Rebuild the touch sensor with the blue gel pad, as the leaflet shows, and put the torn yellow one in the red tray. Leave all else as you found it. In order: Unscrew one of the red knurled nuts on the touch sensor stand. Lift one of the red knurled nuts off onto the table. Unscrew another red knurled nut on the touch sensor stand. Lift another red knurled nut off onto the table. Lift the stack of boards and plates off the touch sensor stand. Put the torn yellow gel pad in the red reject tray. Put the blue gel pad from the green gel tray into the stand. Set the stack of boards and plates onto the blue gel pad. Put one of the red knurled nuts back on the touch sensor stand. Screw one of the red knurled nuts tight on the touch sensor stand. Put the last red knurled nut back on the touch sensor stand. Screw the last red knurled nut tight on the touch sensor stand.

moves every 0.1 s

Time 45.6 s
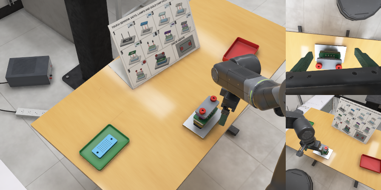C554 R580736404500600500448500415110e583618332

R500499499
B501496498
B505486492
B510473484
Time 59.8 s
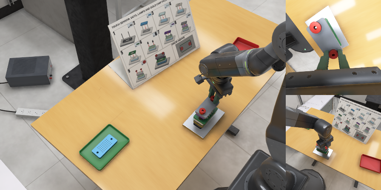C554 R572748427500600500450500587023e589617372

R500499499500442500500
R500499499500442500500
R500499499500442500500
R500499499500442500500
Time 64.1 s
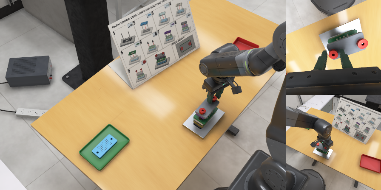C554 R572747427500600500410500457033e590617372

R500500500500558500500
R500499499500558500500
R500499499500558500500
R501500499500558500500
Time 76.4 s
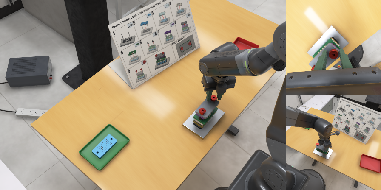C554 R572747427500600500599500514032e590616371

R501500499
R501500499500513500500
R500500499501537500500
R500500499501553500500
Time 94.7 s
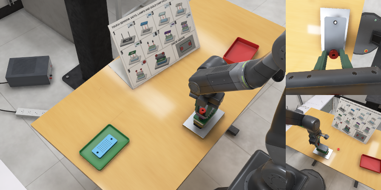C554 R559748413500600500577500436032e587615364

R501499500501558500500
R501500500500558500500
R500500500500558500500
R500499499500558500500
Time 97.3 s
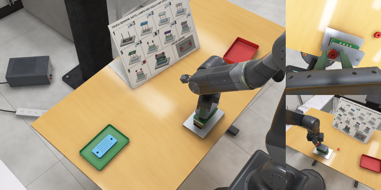C554 R560748413500600500531500595032e587615364

hold
hold
hold
R500500500500486500496
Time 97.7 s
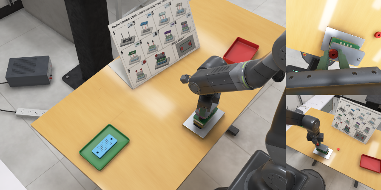C554 R560748413500600500531500595023e586615364

R500500500500462500500
R500500500500447500500
R500499500500443500500
R500499500500442500500
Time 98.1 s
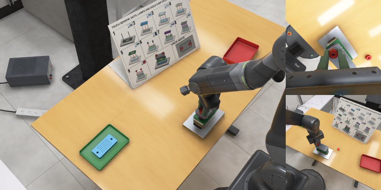C554 R560748413500600500461500592023e587615364

R500499500500442500500
R500499500499442500500
R500499500499442500500
R500499499500442500500
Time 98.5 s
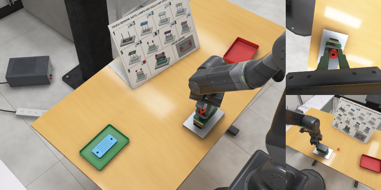C554 R559748413500600500404500528023e587615364

R500499499500442500500
R501499499500442500500
R501499499500442500500
R501499499500442500500
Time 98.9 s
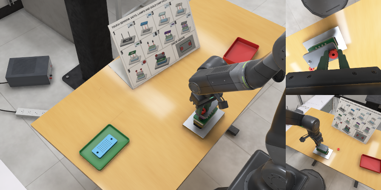C554 R559748413500600500418500442023e587615364

R501499499500441500500
R501499500500441500500
R501499500500442500500
R501499500500442500500
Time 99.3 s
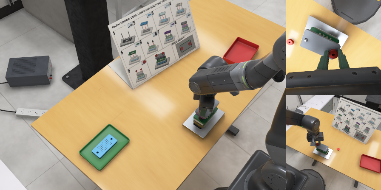C554 R559748413499600500495500400023e587615364

R501499500500442500500
R501499500500442499500
R501499500500442499500
R501499500500442500500
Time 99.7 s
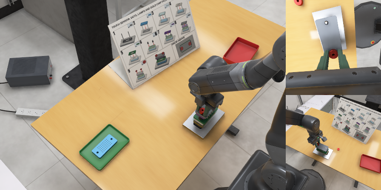C554 R559748412500600500575500433023e587615364

R501499500500442500500
R501499500500442500500
R501499500500442500500
R501499500500455500500
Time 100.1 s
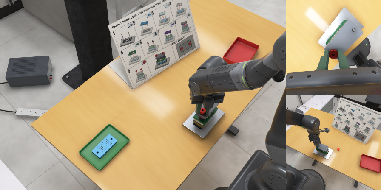C554 R559748412500600500599500516023e587615364

R501499500500479500500
R500499500500495500500
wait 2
R500499500500500500510
hold
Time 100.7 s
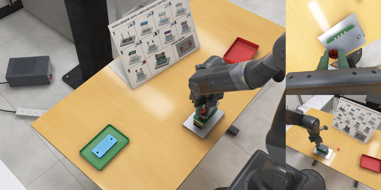C554 R559748412500600500594500535023e587615364

hold
hold
R501500500
hold
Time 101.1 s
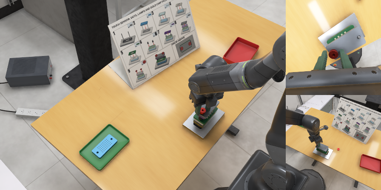C554 R559747413500600500594500535033e587615364

R501500499500513500500
R500500499500537500500
R500499500500553500500
R500499500500558500500
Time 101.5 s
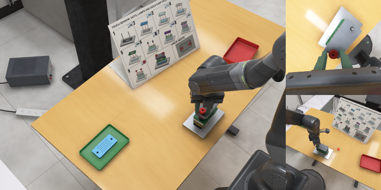C554 R559747413500600500599500487033e587615364

R501500499501558500500
R501500499501558500500
R500499499500558500500
R500499500500558500500
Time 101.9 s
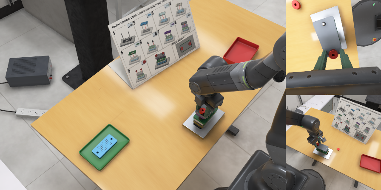C554 R560747413500600500552500414033e587615364

R500500500500558500500
R500500500500558500500
R500500500500558500500
R501500499500558500500
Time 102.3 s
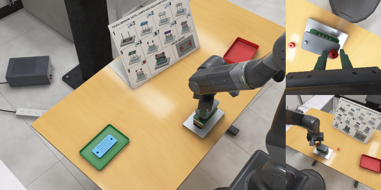C554 R559747413500600500465500406033e587615364

R501500499500558500500
R500499499500558500500
R500499500500558500500
R500500500500558500500
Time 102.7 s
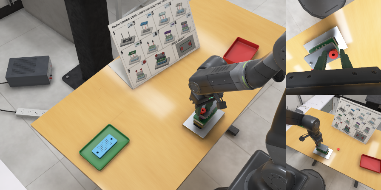C554 R559747413500600500405500468033e587615364

R501500500500558500500
R501499499500558500500
R500499499501558500500
R500500499501558500500
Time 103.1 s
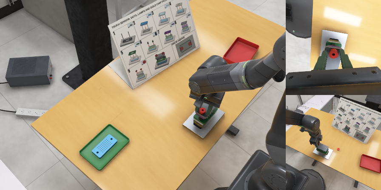C554 R560747413500600500416500554033e587615364

R500500500500558500500
R500500500500558500500
R500500500500558500500
R501500499500558500500
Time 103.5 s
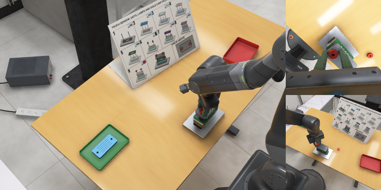C554 R559748413500600500490500600033e587615364

R501499499501545500500
R501499499501521500500
R500500500500505500500
R500500500
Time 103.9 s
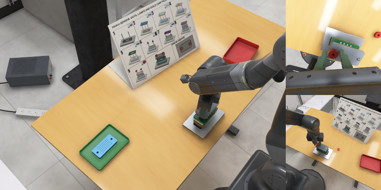C554 R560747413500600500531500595033e587615364

hold
R500499499500500500488
hold
hold
R501500500
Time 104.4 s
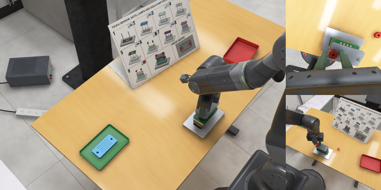C554 R559747413500600500531500595033e587615364

hold
hold
R501500500500486500500
R501500500500463500496
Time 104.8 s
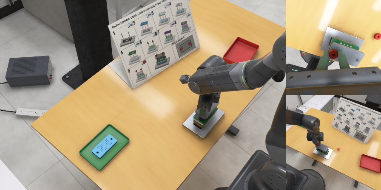C554 R559747413500600500528500596023e587615364

R501500500500447500500
R501500500500442500500
R501500500500441500500
R501500500500441500500
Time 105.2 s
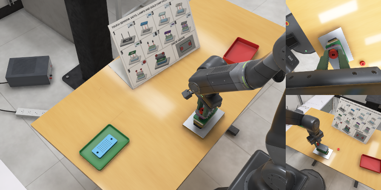C554 R559747413500600500442500582023e587615364

R501500500500441500500
R501500500500441500500
R501500500500442500500
R501500500500442500500
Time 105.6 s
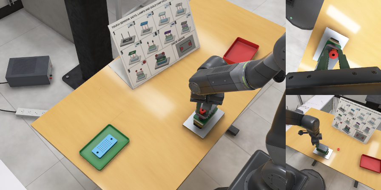C554 R559747413500600501400500506023e587615363

R501500500500441500500
R501500500500442500500
R500500500500442500500
R500500500500442500500
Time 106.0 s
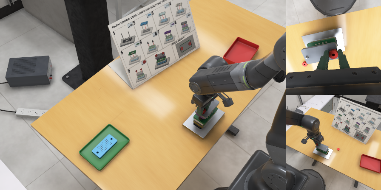C554 R559747413500600500433500425023e587615363

R500500500500442500500
R500500500500442500500
R501500500500442500500
R501500500500441500500
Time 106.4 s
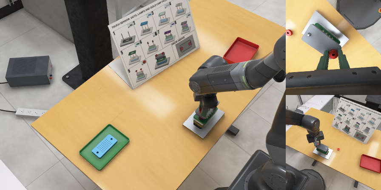C554 R559747413499600500517500401023e587615364

R500500500500441500500
R500500500500442500500
R500499500500442500500
R501499500500442500500
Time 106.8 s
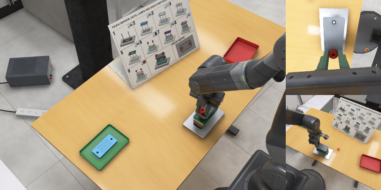C554 R559747413500600499588500452023e587615364

R501499500501442500500
R501499500501442500500
R501499500500455500500
R501500500500479500500
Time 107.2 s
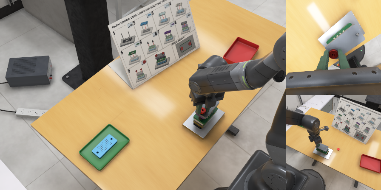C554 R559747413500600500595500531023e587615364

hold
hold
R501500500500500500510
R501500500500500500509
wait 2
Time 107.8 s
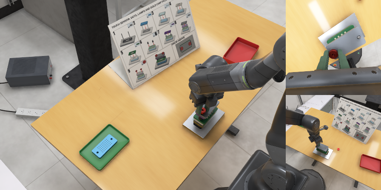C554 R559747413500600500594500535023e587615364

hold
R500499499
R500499499500505500500
R500500499500525500500
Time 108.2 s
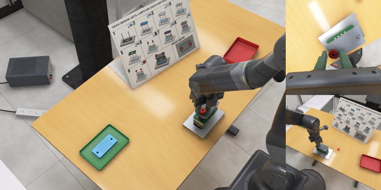C554 R560747413500600500595500532032e587615363

R500500500500547500500
R500500500500556500500
R501499499500558500500
R501499499500558500500
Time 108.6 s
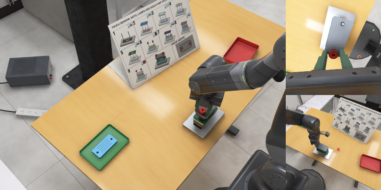C554 R560747413500600500589500455032e587615363

R500500500500558500500
R500500500500558500500
R500500500500558500500
R500499499500558500500
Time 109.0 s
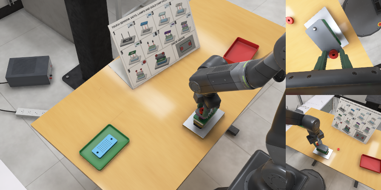C554 R559747413499600500521500402032e587615364

R500499499500558500500
R501500500500558500500
R501500500500558500500
R500500499500558500500
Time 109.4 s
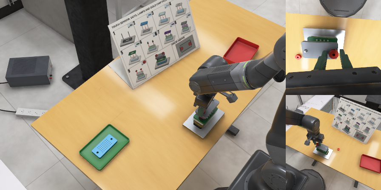C554 R560747413500600500436500423032e587615363

R500499499500558500500
R500499500500558500500
R500500500500558500500
R501500500500558500500
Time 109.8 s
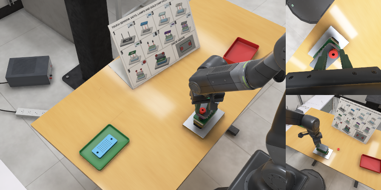C554 R559747413500600500400500501032e587615363

R501500499500558500500
R500500499500558500500
R500500499500558500500
R500499500500559500500
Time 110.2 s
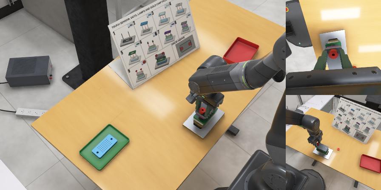C554 R559747413500600500439500579032e587615364

R501499500500559500500
R501500499501558500500
R500500499501553500500
R500499500500533500500
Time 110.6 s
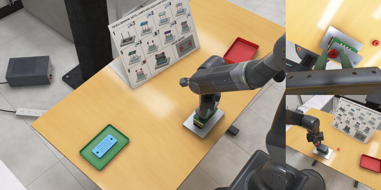C554 R560747413500600500521500598032e587615363

hold
R500500499500502500500
R500500499
hold
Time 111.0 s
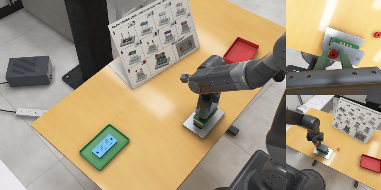C554 R559747413500600500531500595032e587615364

R501500500500499500488
hold
hold
hold
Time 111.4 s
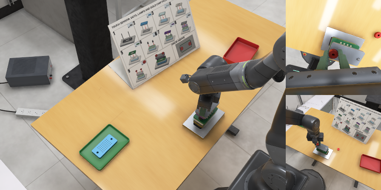C554 R560747413500600500531500595024e587615364

R500499500500496500500
R500499500500475500495
R500499500500453501500
R500499500500444501500
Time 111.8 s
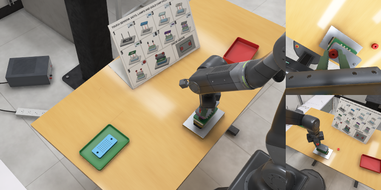C554 R560747413500600500493500600024e587615364

R500499500500443500500
R500499500500442500500
R500499500500442500500
R500499500500442500500
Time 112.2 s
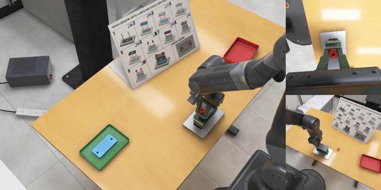C554 R560747413500600500418500558024e587615364

R500499500500442500500
R500499499500442500500
R500499499500442500500
R501499499500442500500
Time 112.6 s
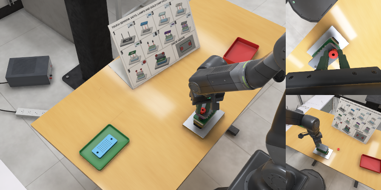C554 R559747413500600500404500472024e587615363

R501499499500441500500
R501499499500441500500
R501499500500442500500
R501499500500442500500
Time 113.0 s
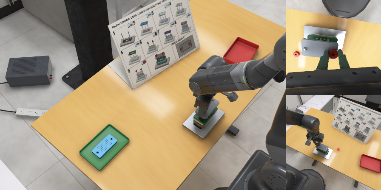C554 R559747413500600501462500407024e587615363

R501499500500442500500
R501499500500442500500
R501499500500442500500
R501499500500442500500
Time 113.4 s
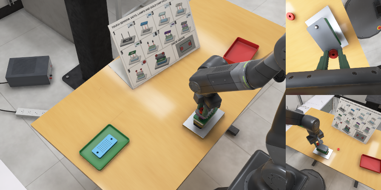C554 R559747413499600500538500408024e587615363

R501499500500442500500
R501499500500442499500
R501499500500442500500
R501499500500442500500
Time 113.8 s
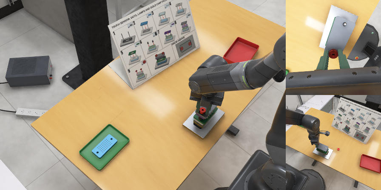C554 R559747412500600499599500483024e587615363

R501499500501446500500
R501499500501466500500
hold
R500499500500498500500
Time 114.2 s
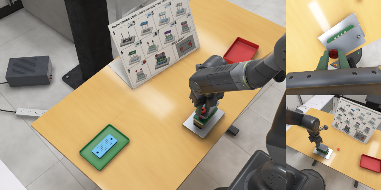C554 R559747412500600500594500535024e587615363

hold
hold
R500499500500500500510
R501499500500500500508
hold
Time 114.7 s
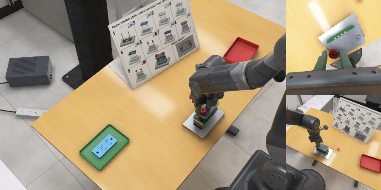C554 R560747413500600500594500535034e587615363

hold
R500500500500505500500
R500500500500525500500
R500500499500547500500
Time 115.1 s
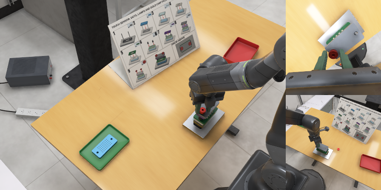C554 R559747413500600500600500509032e587615363

R500500499500556500500
R500500499500558500500
R501499500500558500500
R501499500500558500500
